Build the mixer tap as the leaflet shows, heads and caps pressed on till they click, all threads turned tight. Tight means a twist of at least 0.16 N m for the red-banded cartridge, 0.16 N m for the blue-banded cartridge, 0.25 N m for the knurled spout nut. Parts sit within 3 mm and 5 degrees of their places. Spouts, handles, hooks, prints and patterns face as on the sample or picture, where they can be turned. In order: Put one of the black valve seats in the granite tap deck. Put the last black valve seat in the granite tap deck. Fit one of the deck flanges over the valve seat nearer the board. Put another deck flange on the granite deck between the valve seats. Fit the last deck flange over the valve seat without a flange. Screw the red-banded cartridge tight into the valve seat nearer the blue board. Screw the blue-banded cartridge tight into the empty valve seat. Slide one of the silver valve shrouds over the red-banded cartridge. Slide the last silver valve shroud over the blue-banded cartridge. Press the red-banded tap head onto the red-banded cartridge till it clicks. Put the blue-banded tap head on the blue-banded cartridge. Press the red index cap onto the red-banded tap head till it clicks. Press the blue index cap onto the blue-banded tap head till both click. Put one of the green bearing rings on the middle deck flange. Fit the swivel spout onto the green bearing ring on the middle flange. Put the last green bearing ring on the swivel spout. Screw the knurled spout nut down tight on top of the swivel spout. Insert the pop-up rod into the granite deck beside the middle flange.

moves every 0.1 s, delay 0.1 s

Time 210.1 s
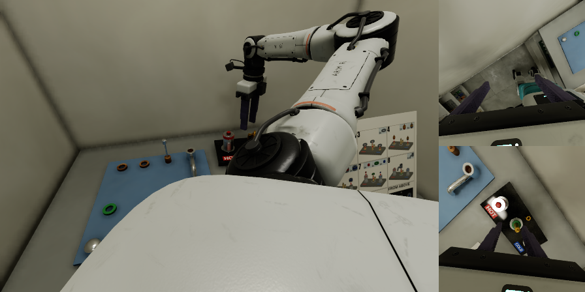C537 R527596408500600501561499579056e565518343 L432509191500600500519500598128e469477136 E421537

R448501489500516500500e482500513
R448501489500516501500
R449500489500516501500
R450501490500516501500
R450502490500516500500
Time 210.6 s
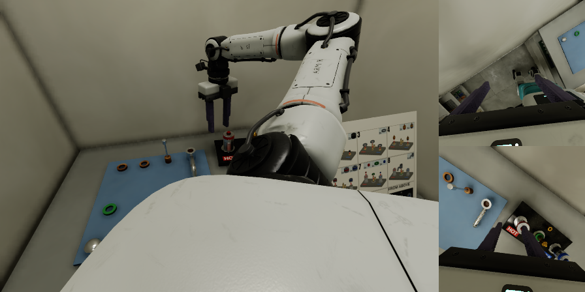C537 R499597403500600501582499557056e555518350 L432509191500600500519500598128e469477136 E421537

R450505489500516500500
R453511490500516501500
R465522493500515501500
R479530497500515501500
R490527499500513501500
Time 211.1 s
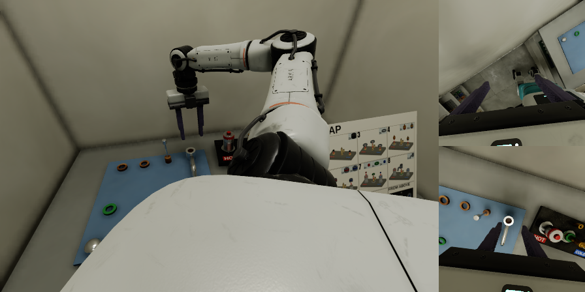C537 R476604398500600500595500531056e541526359 L432509191500600500519500598128e469477136 E421537

R497518499500510501500
R500509499
R500503500500501500500
hold
hold
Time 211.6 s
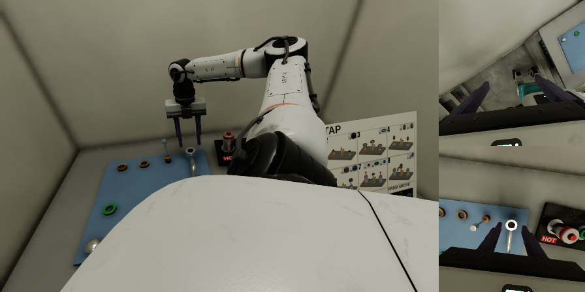C537 R475611398500600500598500519056e538529360 L432509191500600500519500598128e469477136 E421537

R500506500504499501500
R499514500508498502500
R499523499
R500528500
R500525500
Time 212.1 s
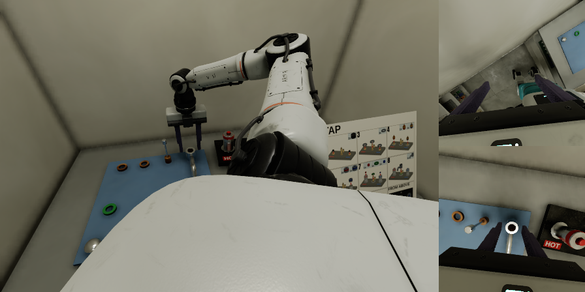C537 R474618397498600507598500521056e539527360 L432509191500600500519500598128e469477136 E421537

R500516500
hold
R500501500
hold
R500500500500500500473
hold
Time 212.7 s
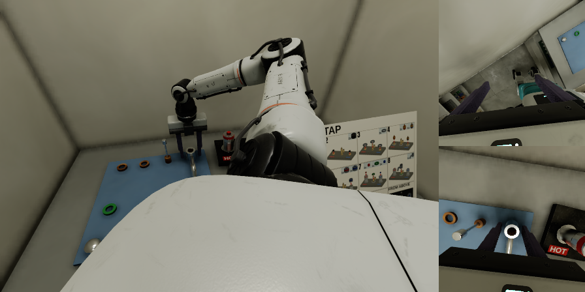C537 R475624397498600507598500521056e538529360 L432509191500600500519500598128e469477136 E421537

hold
hold
hold
hold
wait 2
R500492500
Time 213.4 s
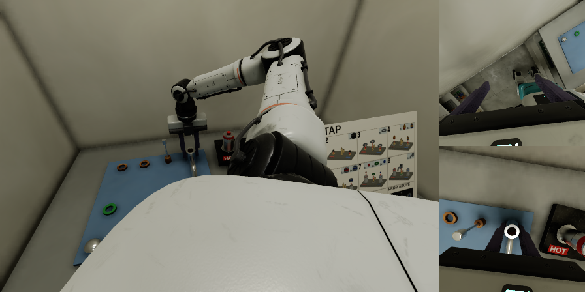C537 R475624397498600507598500521038e538529360 L432509191500600500519500598128e469477136 E421537

R500483500
R500473500e507495497
R500467500e507496497
R502458500499500499500
R505453501497500499500
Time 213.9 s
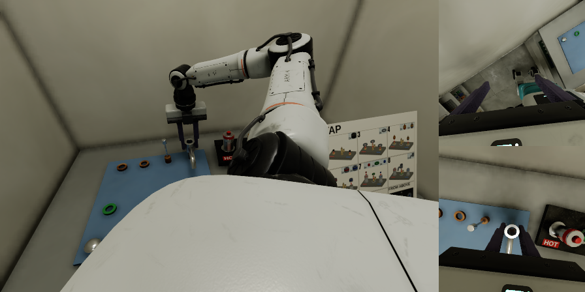C537 R475612397498600507598500521038e540527359 L432509191500600500519500598128e469477136 E421537

R518456504497501499500
R532466506497502500500
R543480508496501500500
R549492510496501499500
R550498511e522491486
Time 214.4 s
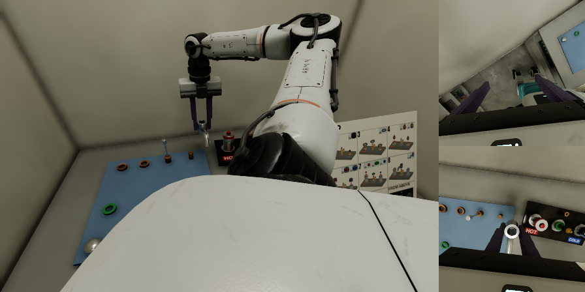C537 R490594400499600501598501520038e548519354 L432509191500600500519500598128e469477136 E421537

R551500511499501499500e523494485
R552500510500502499500
R551499510
R550499510500501500500
R550500510
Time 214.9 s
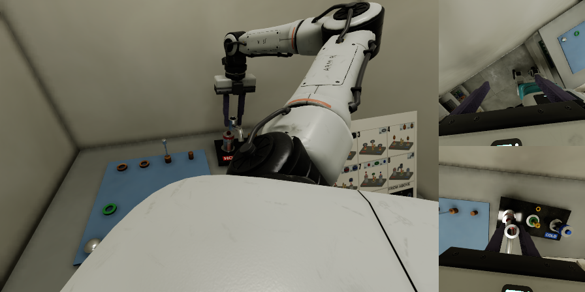C537 R518594406500600500598500517038e560515346 L432509191500600500519500598128e469477136 E421537

R545502509500501499500
R537504507500502499500
R524507505
R512509503
R504506501
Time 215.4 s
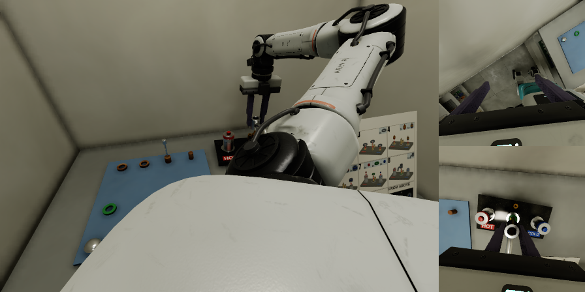C537 R537597410499600501599501515038e566515341 L432509191500600500519500598128e469477136 E421537

R501502500
hold
hold
R500506500499500500500e501506502
R500514500
R500516499
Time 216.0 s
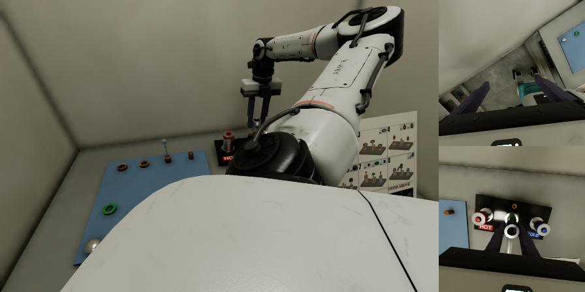C537 R538599410500600500599500515038e566517342 L432509191500600500519500598128e469477136 E421537

R500515499
R500520500
R500526500
R500524500
R500517500
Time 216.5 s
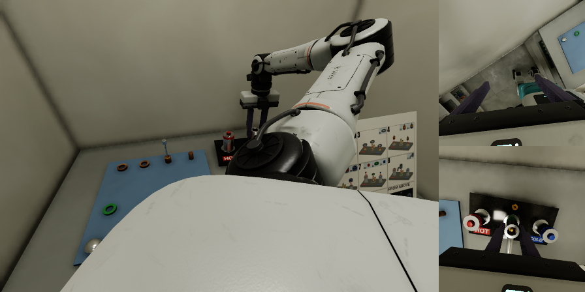C537 R538611410500600500599500515038e565521344 L432509191500600500519500598128e469477136 E421537

R500508499
hold
hold
hold
R500500500
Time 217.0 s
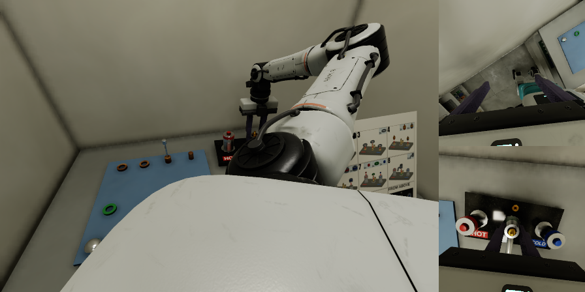C537 R538616410500600500599500515038e565522345 L432509191500600500519500598128e469477136 E421537

R500500500500500500518
hold
hold
hold
hold
hold
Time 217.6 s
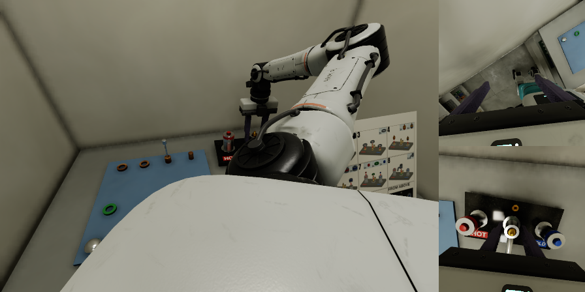C537 R538616410500600500599500515056e565522345 L432509191500600500519500598128e469477136 E421537

hold
hold
R500492500
R500481500
R499467499e504491493
R495459497500500500503e503489493
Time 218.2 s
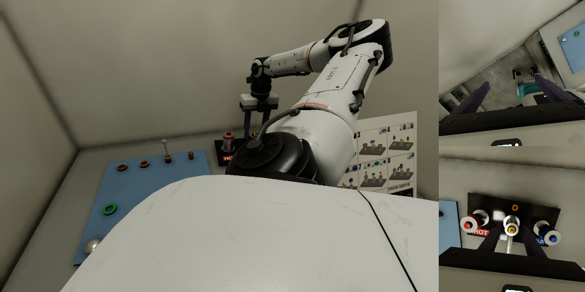C537 R538610410500600500599500515056e565521344 L432509191500600500519500598128e469477136 E421537

R483467489500499500500
R468481480500497500500
R459494474499496500500
R455502473499495500500
R454505472500494500500
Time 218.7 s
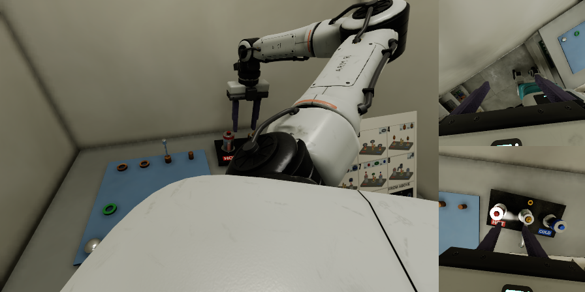C537 R523598401500600500598500520059e566514341 L432509191500600500519500598128e469477136 E421537

R454506471500494500500e492501507
R454505472499495501500
R454505472499495501500
R454505472500494501500
R454505472500494501500
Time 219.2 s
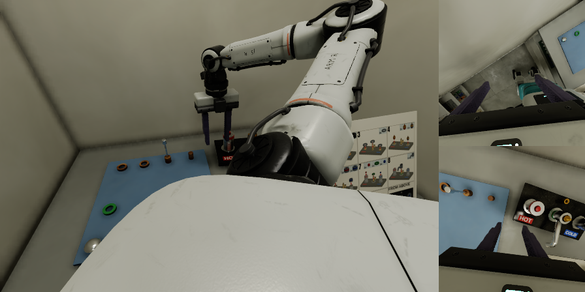C537 R498601386501600500595499530059e560514345 L432509191500600500519500598128e469477136 E421537

R455505472499494500500
R455506471499494500500e476518520
R455506472500495501500e474523520
R454505472500495501500
R454505472500494500500
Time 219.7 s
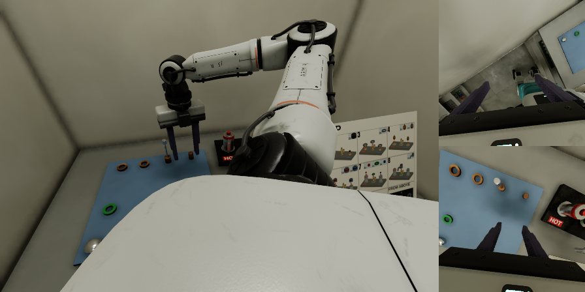C537 R473604371500600500592500540059e547522355 L432509191500600500519500598128e469477136 E421537

R454505472500494500500
R455505472500494501500
R455505472500494501500
R454505472500495500500
R454505472500495500500
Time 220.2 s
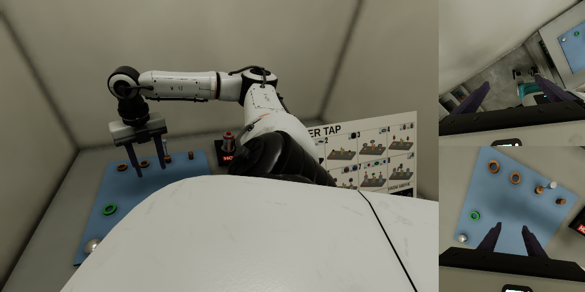C537 R448606355500600500587500550059e525545364 L432509191500600500519500598128e469477136 E421537

R454505471500494501500e446533490
R455506471500494501500e450519488
R459507474500494500500e456510487
R466508479500494500500e466503489
R477511486500495501500e481499494
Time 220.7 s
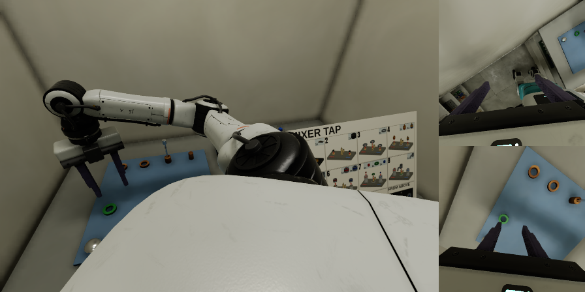C537 R425610341501600500581499559059e496562359 L432509191500600500519500598128e469477136 E421537

R488512493500497501500
R496507498
hold
R500500500
hold
R500501500
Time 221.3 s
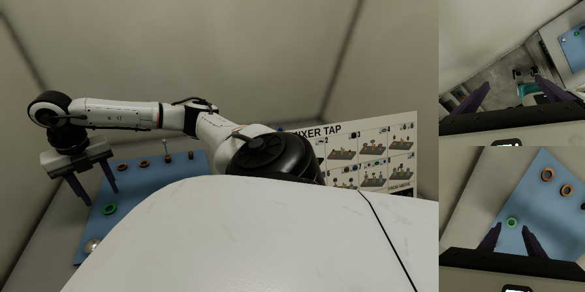C537 R420613338500600500578500562059e490562357 L432509191500600500519500598128e469477136 E421537

R500508500
R500516499
R500525499
R500530500
R500526500
